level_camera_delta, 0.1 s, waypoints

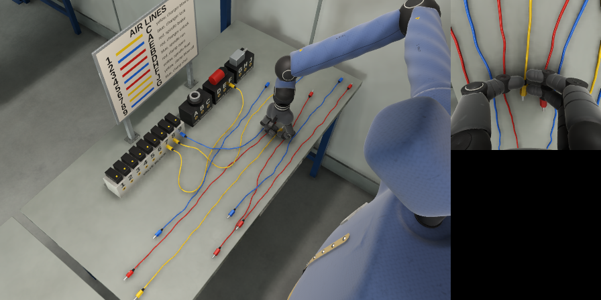R 212 1375 1000, -1 100 0, -80 0 60, 2, tips 0 -14 159, 15 9 160, -15 12 161. Base. Camera 2230, 0 83 56, 100 0 0

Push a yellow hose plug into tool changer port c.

R500501500500500500501t500498500i500497500m500501498 B500500501
